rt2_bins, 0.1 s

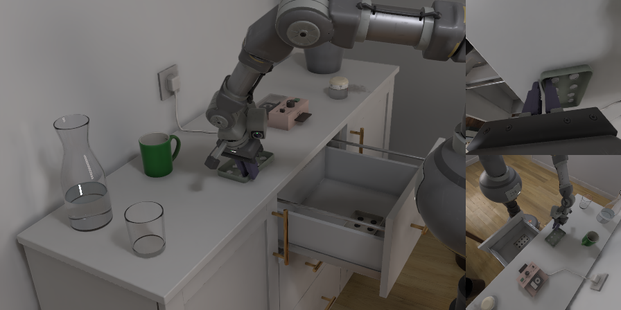R 578 -12 824, -2 -41 -91, 100 -5 0, 13. Camera -45 1057 1533, 47 -75 -47, -86 -51 -5

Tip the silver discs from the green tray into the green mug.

0 128 128 128 128 128 128 255
